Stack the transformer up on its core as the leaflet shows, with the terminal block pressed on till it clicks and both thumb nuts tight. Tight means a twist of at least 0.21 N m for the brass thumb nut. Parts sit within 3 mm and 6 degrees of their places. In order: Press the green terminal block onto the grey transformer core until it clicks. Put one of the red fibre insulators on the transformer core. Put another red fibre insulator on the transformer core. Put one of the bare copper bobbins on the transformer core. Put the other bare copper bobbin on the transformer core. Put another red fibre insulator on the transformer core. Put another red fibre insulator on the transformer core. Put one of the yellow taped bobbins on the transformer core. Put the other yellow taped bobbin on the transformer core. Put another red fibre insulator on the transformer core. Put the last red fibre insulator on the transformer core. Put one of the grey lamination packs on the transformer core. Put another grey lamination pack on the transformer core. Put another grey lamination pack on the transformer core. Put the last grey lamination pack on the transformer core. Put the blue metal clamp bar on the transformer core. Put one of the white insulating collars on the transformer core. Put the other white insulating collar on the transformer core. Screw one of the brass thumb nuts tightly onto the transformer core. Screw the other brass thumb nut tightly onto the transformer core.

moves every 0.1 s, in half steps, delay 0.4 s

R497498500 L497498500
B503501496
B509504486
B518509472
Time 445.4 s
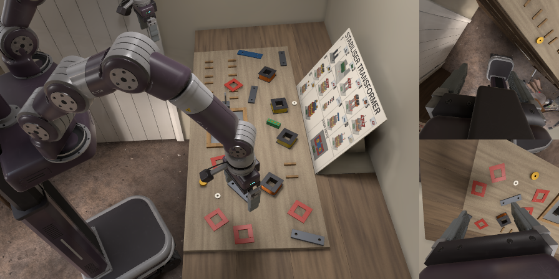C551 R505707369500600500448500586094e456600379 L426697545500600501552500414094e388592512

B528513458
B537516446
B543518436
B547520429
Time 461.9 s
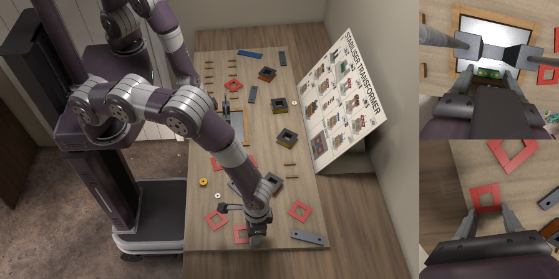C551 R512748358496600500493500600055e478634379 L486743461530595500500500400068e447624480

R496464518500498500500e500486503 L493460508e493462508
R493448542500494500500e491454531 L496434515498502501500e503430508
R488446565500488500500e490446544 L503418525498506504500
R487450574500480500500e488448548 L511416532495510506500
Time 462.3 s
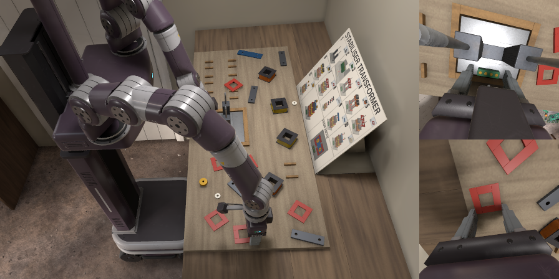C551 R512747359496600500493500600055e478633379 L486742461530595500500500400068e442627484

R486464572500474500500e493460545 L516424533491514509500e517450510
R488472568500474500500 L519432533493516508500
R490474564500474500500 L523436535495516504500
R489476563501474502500 L527440540498514501500
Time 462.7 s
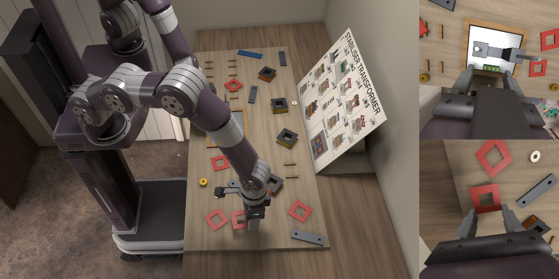C551 R511737368497600499487500599055e476624385 L486728465528596497496498400068e441615487

R488474568503472500500 L535446551504514499500
R486470579503466500500 L546456570509516496500
R483466589500464500500 L557474585512518493500
R485466591500462500500 L563498593512520493500
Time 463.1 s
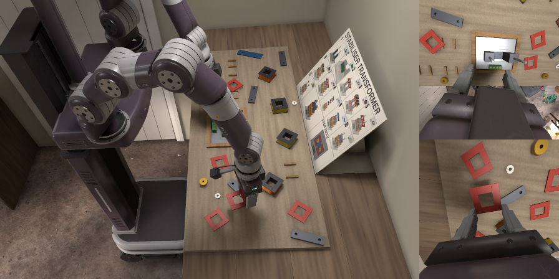C551 R509732382497600498468501595055e475616394 L491714472524597490485493401068e445600493

R485468591501462502500 L561520594514520495500
R486468589501462502500 L562532591515518494500
R486466589503462500500 L561538590515518494500
R486466589502462499500 L558538589515518494500
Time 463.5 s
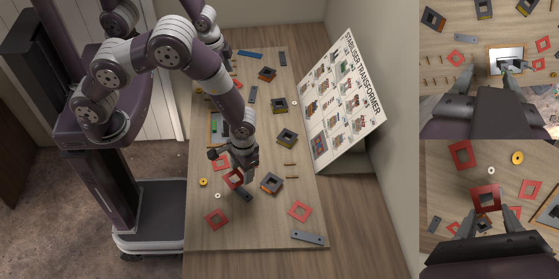C551 R506725398498600497447501585055e472609405 L501706486526596492473500404068e446594500

R485468581500466500500 L549534578509516496500
R487474564501474502500 L537524557501512494500
R491480551501478502500 L528518542494510495500
R491482549501478502500 L525516534492510496500
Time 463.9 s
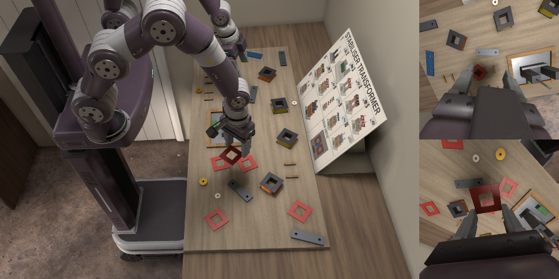C551 R504719417499600497425501567055e468603417 L515713504528596497459509409068e456600507

R488478561500474500500 L530520538485512493500
R488474578500468500500 L537522547476516491500
R486476589501464502500 L542526554477516489500
R486478592501462502500 L542530554483512490500
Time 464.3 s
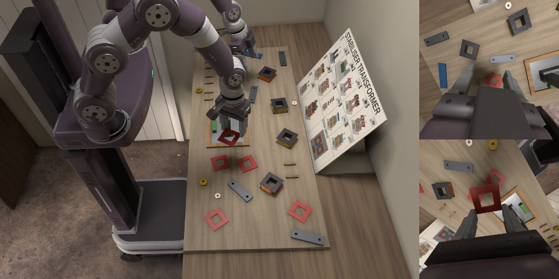C551 R502714431499600496414501551055e464599425 L523719516530595494451510413068e463607514

R485484591501464502500 L531534542491506491500
R485488591501464502500 L521534529
R485490585500470500500e494508526 L509528516e542504524
R487492577502478499500 L504520505
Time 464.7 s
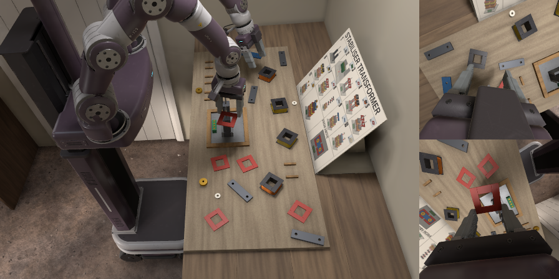C551 R500709447499600495404501529055e459597433 L531724526533591477442500418068e465619524

R489498563501486502500 L497512500
R489502550501492502500
R492504533
R496508518
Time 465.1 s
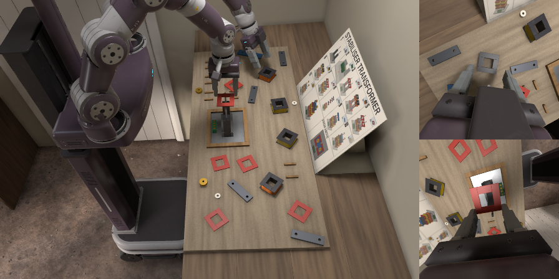C551 R497707466500600495400501506055e456598443 L535731532535590474441500419068e471626531

R498506507 L499498498
R498502501
hold
hold
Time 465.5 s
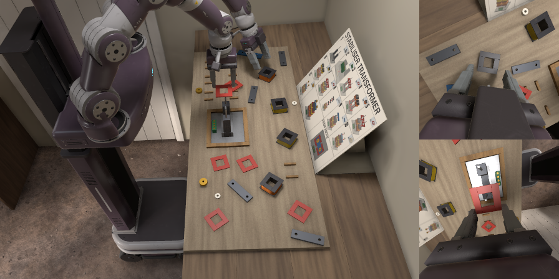C551 R496707476500600495400500501055e455601449 L535732532536590474441500419068e473626532

hold
hold
R496498495 L498498494
R498498494
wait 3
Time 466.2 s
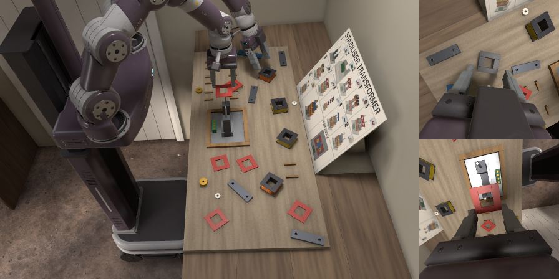C551 R496708477500600495400500501055e456601450 L535732532536590474441500419068e473626532

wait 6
R499510498
R499520498499500498500
R500528500
R500530500499500498500
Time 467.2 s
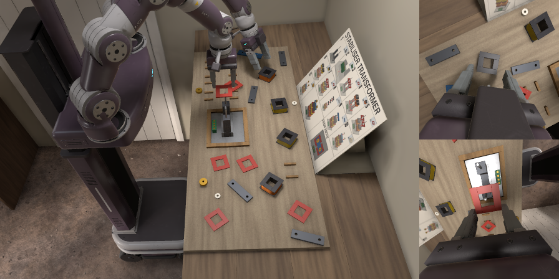C551 R496708476500600495400500501055e456601449 L535732531536590474441500419068e473626532

R500534500497500500500
R499532498
R499530498497500500500
R502526499
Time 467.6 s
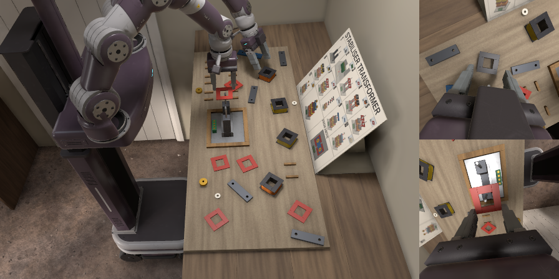C551 R496712476500600494400500501055e457604451 L535732531536590474441500419068e473626532

R499520498
R499516498
R498514497
R498516497
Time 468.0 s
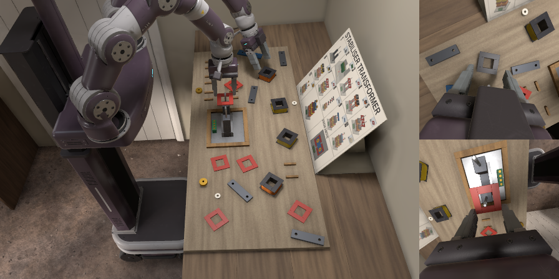C551 R496719477500600492400500501055e460608454 L535732531536590474441500419068e473626532

R499522498
R499530498
R499540498
R499546498
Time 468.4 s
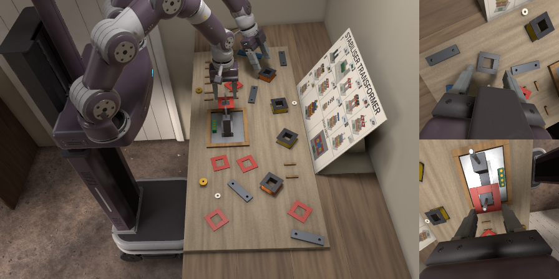C551 R497724477500600492400500501055e462611455 L535732531536590474441500419068e473626531

R496544498
R497538500
R499530498
R499520498
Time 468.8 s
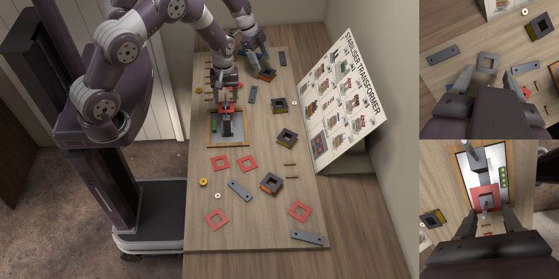C551 R497730477500600492400500501055e464616457 L535732531536590474441500419068e473626532

R498508497
hold
hold
R499500498500500500513
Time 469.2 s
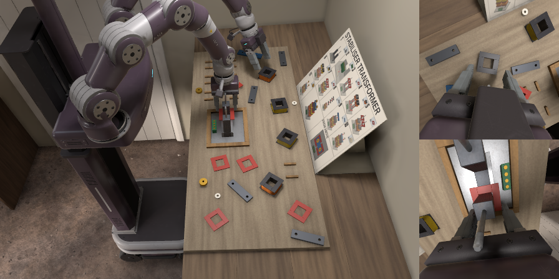C551 R497738477500600492400500501055e466622459 L535732531536590474441500419068e473626531

hold
hold
hold
R497488502
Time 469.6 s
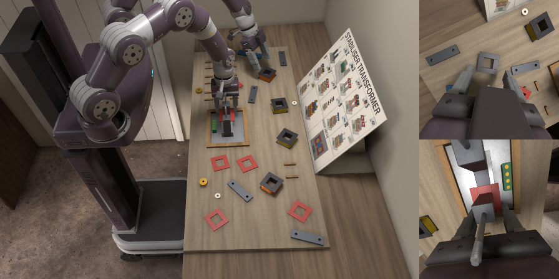C551 R497740477500600492400500501055e467623459 L535732531536590474441500419068e473626531

R498472507
R496452498500504497500
R495434476500514497500
R495428459502524499500
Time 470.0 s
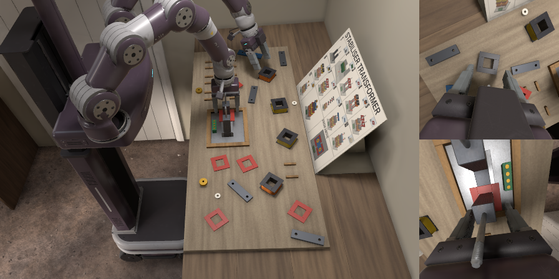C551 R497740477500600492400500501068e467624459 L535732531536590474441500419068e473626532

R495438452502532499500 L498496497
R495450452502536499500
R496458454502538499500
R496460454500538500500
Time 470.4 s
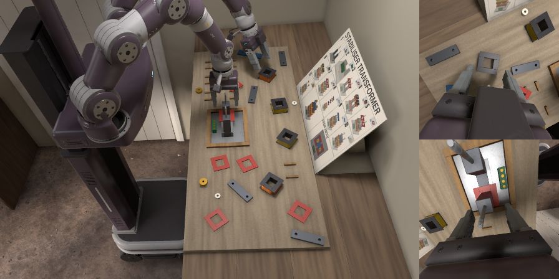C551 R496729475501600493400502507068e464616456 L535732531536590474441500419068e473626532

R495464452500538500500
R495468449502538499500
R495472446502538499500
R494478445500538500500
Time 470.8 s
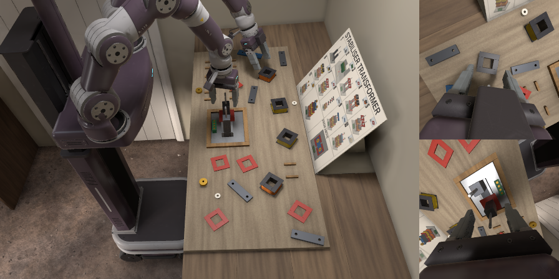C551 R496719465501600494406503533068e460606448 L535732531536590474441500419068e473626532

R493484443500538500500
R495488442502538499500
R495494442502538499500
R495500442499536498500
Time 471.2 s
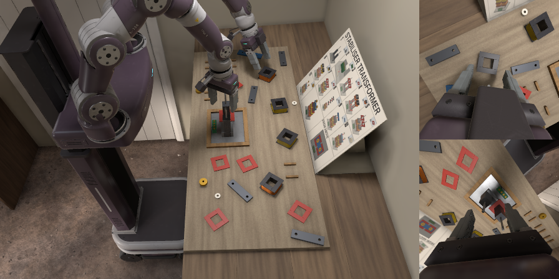C551 R495713455500600495419503558068e458599440 L535732531536590474441500419068e473626532

R495506442499536498500
R495510442500538500500
R496512444502538499500
R496514444502538499500
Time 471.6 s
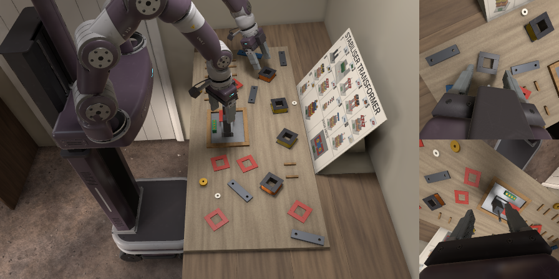C551 R494711443500600497438502578068e456596432 L535732531536590474441500419068e473626532

R495514442500538500500
R495514442500538500500
R496512444500536500500
R496512444500536500500
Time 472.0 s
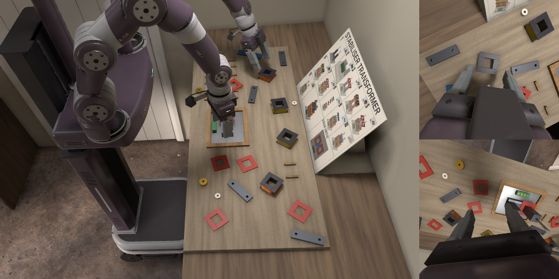C551 R494713431500600498462502592068e457596426 L535732531536590474441500419068e473626532

R496514444500538500500
R496514444499538498500
R496512444499538498500
R494512445500538500500
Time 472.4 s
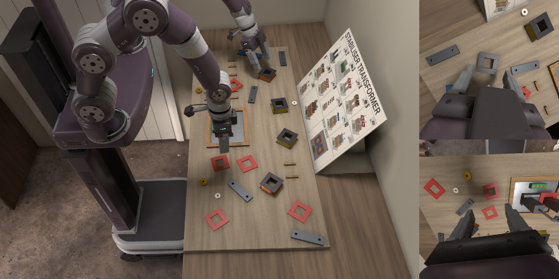C551 R493716419498600499489501599068e459597419 L535732531536590474441500419068e473626532

R496514444500538500500
R496514444500536500500
R495514442500536500500
R495514442500538500500
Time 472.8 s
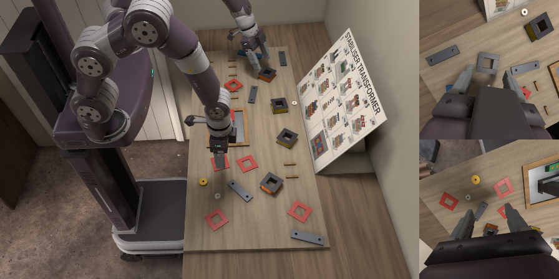C551 R492720407499600500517500599068e461599412 L535732531536590474441500419068e473626532

R494512445500538500500
R494512445501538502500
R496512444501536502500
R497514442498538501500
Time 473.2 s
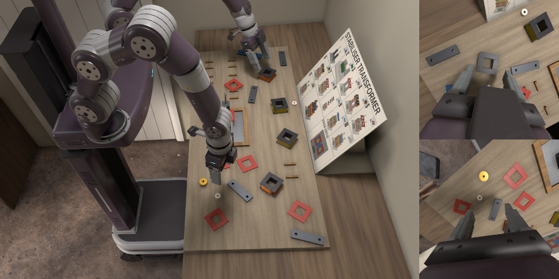C551 R491723395499600501543499590068e462602403 L535732531536590474441500419068e473626532

R496514441498538501500
R496518436498534501500
R495522432500526500500 L497498500
R494526438500518500500
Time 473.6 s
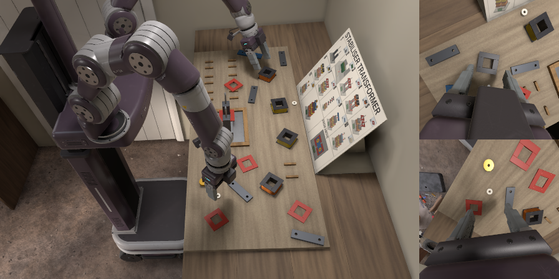C551 R490726383498600503566499575068e463605395 L535732531536590474441500419068e473626532

R496530454
R497528472
R499522488497500500500
R499512496
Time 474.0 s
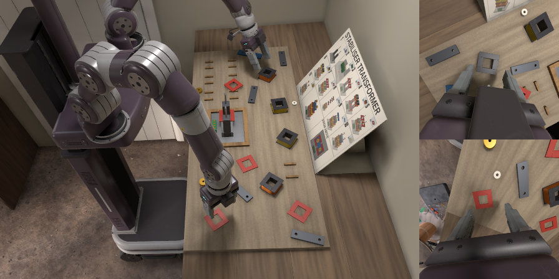C551 R490730369498600504582499557068e463610385 L535732531536590474441500419068e473626532

hold
R498500501
hold
hold
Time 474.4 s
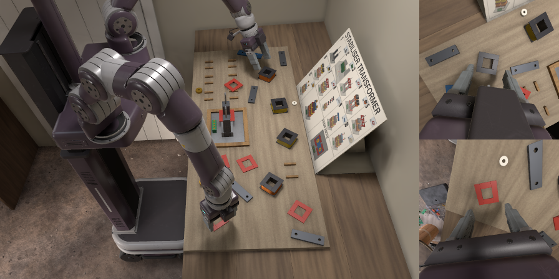C551 R489736364498600504583500555068e464616380 L535732531536590474441500419068e473626532

hold
hold
R498498504
hold
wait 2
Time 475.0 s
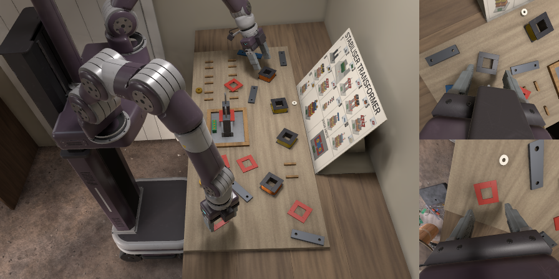C551 R489737364498600503583500556068e465616380 L535732531536590474441500419068e473626531

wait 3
R496516501
R496534501
R496542501
R497540500500500500500
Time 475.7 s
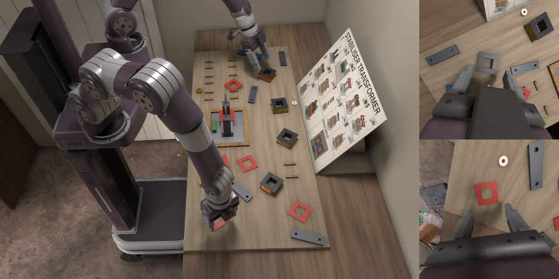C551 R489737364498600503583500556068e465616380 L535732531536590474441500419068e473626531

R497530500
R497520500
R498510501
R498502501
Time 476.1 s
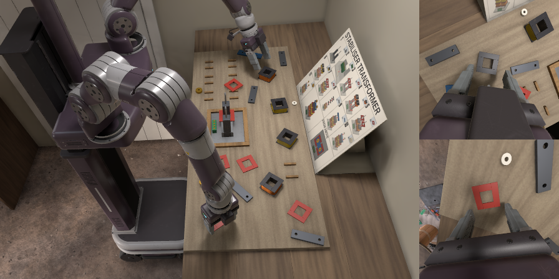C551 R489744364498600503583500556068e467621378 L535732531536590474441500419068e473626532

hold
hold
R498498501500500500460
R498498501500500500460
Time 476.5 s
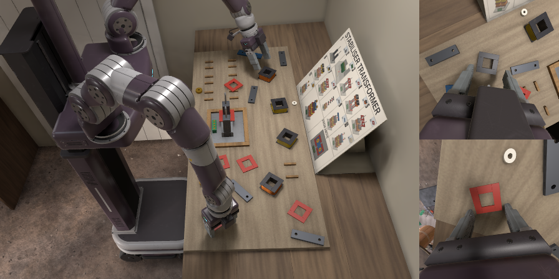C551 R489748364497600504583500556068e469625377 L535732531536590474441500419068e473626531

R498498501500500500460
R497498500500500500490
R498496501500500500490
R499482506500500500490
R498464514
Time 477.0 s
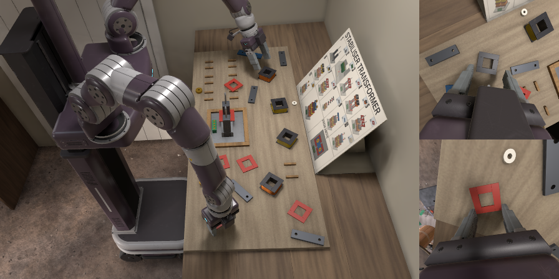C551 R489748364497600503583500556055e469625377 L535732531536590474441500419068e473626531

R500448537500504500500
R503440562502508499500
R505442581502516499500
R506448592501520502500
R505452598501522502500
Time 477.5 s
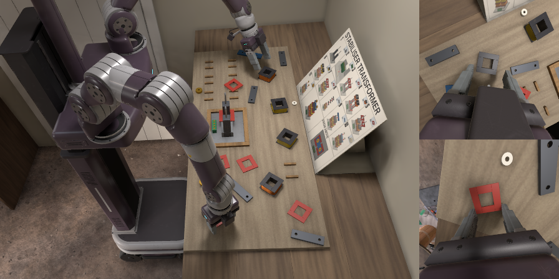C551 R489744365498600503583500556055e468622379 L535732531536590474441500419068e473626531

R506454600503522500500
R505454598503522500500
R505454598503522500500
R506454600502524499500
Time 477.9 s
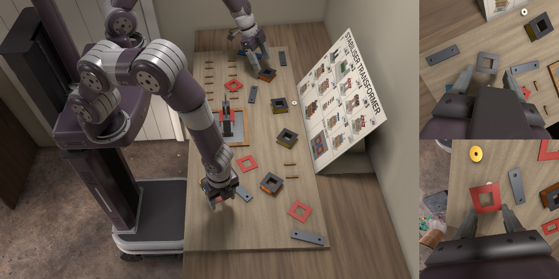C551 R490733381498600503588500547055e466611391 L535732531536590474441500419068e473626532

R506454600502524499500
R508454598503522500500
R508454598503522500500
R508454598503522500500
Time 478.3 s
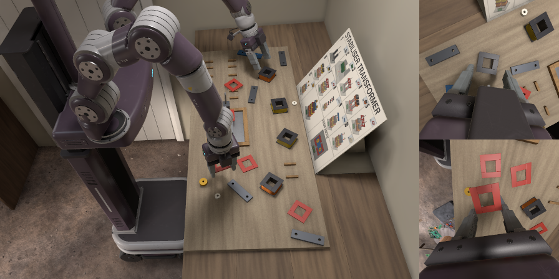C551 R492723402499600503595500532055e463602406 L535732531536590474441500419068e473626531

R505456598503522500500
R506468597503520500500
R506488590503516500500
R505524561503510500500
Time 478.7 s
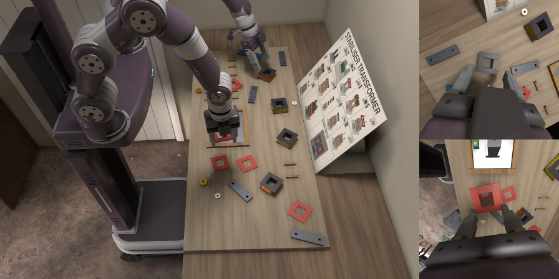C551 R494713422500600503599500516055e458596419 L535732531536590474441500419068e473626531

R501554529
R500560507503502498500
R500550500
R499534498
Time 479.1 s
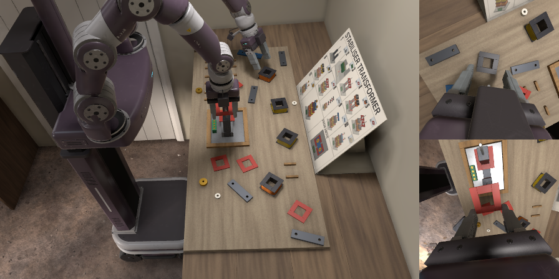C551 R496707442500600503600500502055e455594429 L535732531536590474441500419068e473626531

R497520500
R497510500500500500500
hold
hold
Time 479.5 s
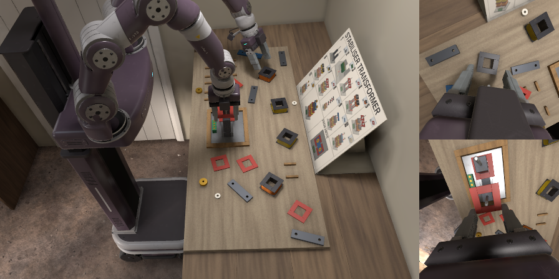C551 R496718446500600504600500499055e461601433 L535732531536590474441500419068e473626531

hold
hold
hold
R498498497
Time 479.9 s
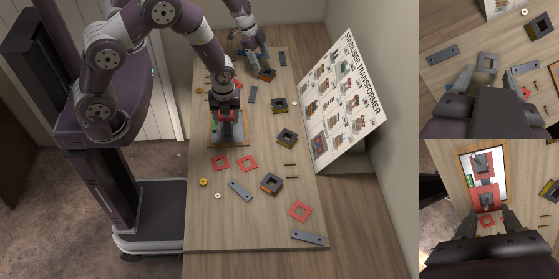C551 R496721446500600504600500499055e463603433 L535732531536590474441500419068e473626532

hold
R498498497
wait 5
R499506498503500500500 L498516501
R499512498504500502500 L500534503
R499514498 L500544503
R499516498 L500540503
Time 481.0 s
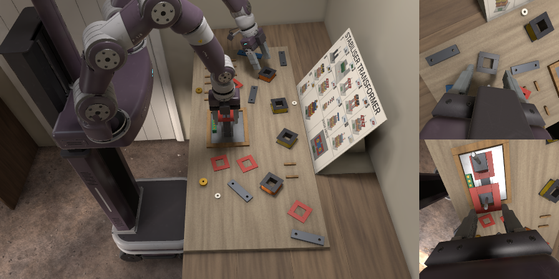C551 R496721446500600504600500499055e463603433 L535732531536590474441500419068e473626531

R498524497502500499500 L498530501
R498530497 L497520500
R496538498 L496510498
R499546498
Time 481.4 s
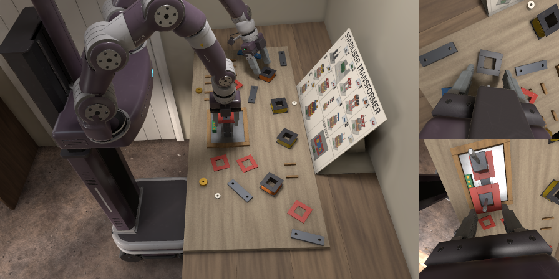C551 R496724446499600506600501499055e465604433 L535738532535590474441500419068e475631532

R500546500
R499540498
R499528498
R496518498
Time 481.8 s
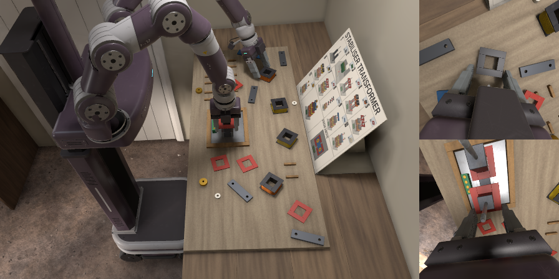C551 R496731446499600506600501499055e468609434 L535743532535590474441500419068e476636533

R497508500
hold
hold
hold
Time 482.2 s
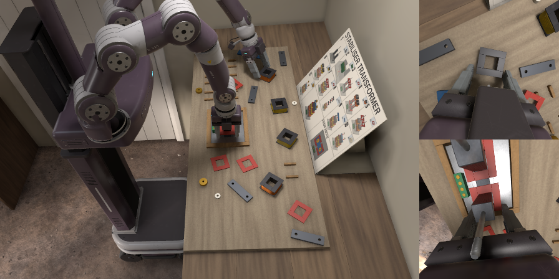C551 R497740446499600506600501499055e472616435 L535743532536590474441500419068e476636533

R498498497500500500513 L499498498499502498460
L499498498499502498460
L497498500500500500460
L497496500502498499490
R500494493 L498488497502500499490
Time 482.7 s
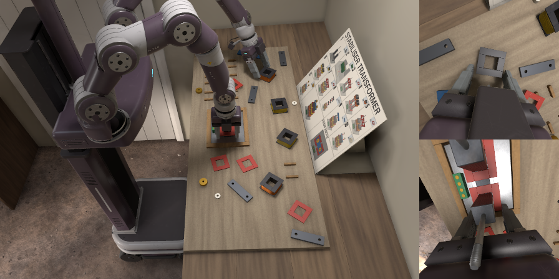C551 R497740446500600506600500499055e473617435 L535743532536590474441500419068e476636533

R500484480 L495472494500500500490
R509476461502504499500 L486452481501504502500
R521470440502512499500 L473434460501512502500
R530472426503522498500 L463430443501520502500
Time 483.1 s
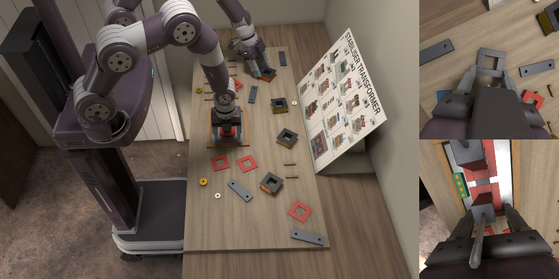C551 R496740446500600506600500499068e473617435 L535743532536589474441500419056e475636533

R539478422505530496500 L456436436504528502500
R543484424505534496500 L453442433504534502500
R547486426505536496500 L452446431502536503500
R549488425505536496500 L452448431501536504500
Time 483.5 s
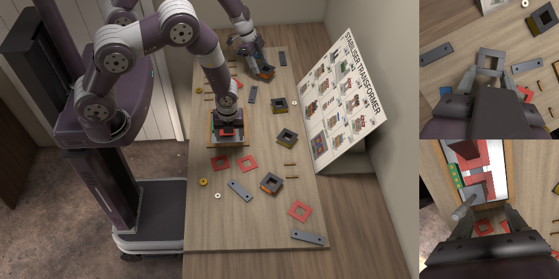C551 R499736439500600507600500495068e472614429 L533735528534590473438501422056e473627530

R549488425505534496500 L452448431500536503500
R547488426505534496500 L451446429498536501500
R547488426508536497500 L451446429498534501500
R544490428506532498500 L451446429498534501500
